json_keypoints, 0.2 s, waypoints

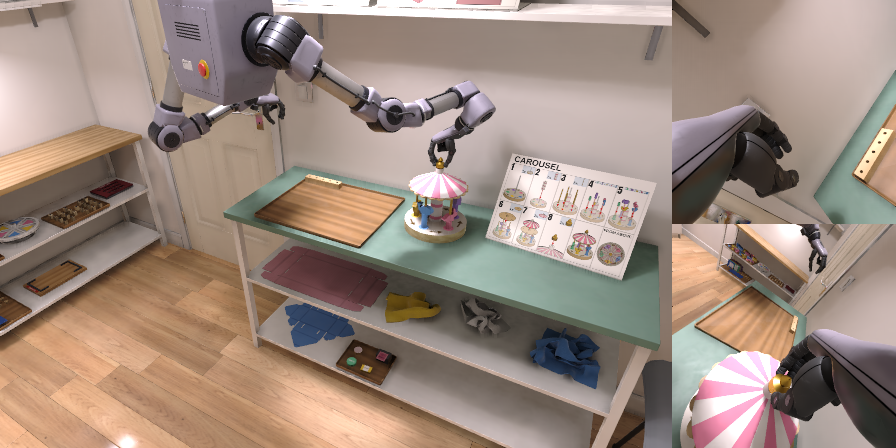R 545 -375 255, 0 0 -100, -14 99 0, 20, tips 15 30 124, 22 66 126, 5 64 125, -11 40 60, -27 38 54. L 382 304 305, 36 12 -92, -93 13 -35, 25, tips 15 -27 124, 22 -67 125, 5 -67 125, -11 -40 66, -27 -37 59. Base. Camera -674 -1148 885, 58 62 -52, 71 -70 -4
{"right": {"points": [545.1, -374.8, 375.0, 547.7, -395.2, 255.1, 541.8, -355.4, 254.9], "thumb": [14.7, 29.7, 123.7], "index": [22.1, 65.7, 125.6], "middle": [5.0, 64.2, 124.5], "ring": [-11.5, 40.4, 59.6], "little": [-27.2, 37.7, 54.5]}, "left": {"points": [339.1, 289.1, 415.9, 361.5, 306.4, 297.2, 403.3, 300.6, 312.8], "thumb": [15.2, -26.8, 124.4], "index": [22.2, -66.7, 125.2], "middle": [5.0, -66.8, 125.4], "ring": [-11.3, -40.3, 66.0], "little": [-27.0, -37.2, 59.0]}, "base": [0.0, 0.0, 0.000]}

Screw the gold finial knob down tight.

{"right": {"points": [544.6, -375.7, 375.0, 540.6, -388.3, 255.1, 547.5, -363.8, 255.0], "thumb": [16.5, 45.4, 119.7], "index": [21.1, 55.7, 122.6], "middle": [5.0, 58.7, 123.2], "ring": [-11.5, 41.4, 56.6], "little": [-27.1, 38.7, 53.2]}, "left": {"points": [338.5, 289.0, 415.7, 360.8, 306.3, 296.9, 402.6, 300.5, 312.4], "thumb": [15.1, -26.2, 124.4], "index": [21.8, -66.8, 125.2], "middle": [5.0, -67.3, 125.3], "ring": [-11.4, -40.3, 66.1], "little": [-27.2, -37.1, 59.0]}, "base": [0.0, 0.2, 0.000]}
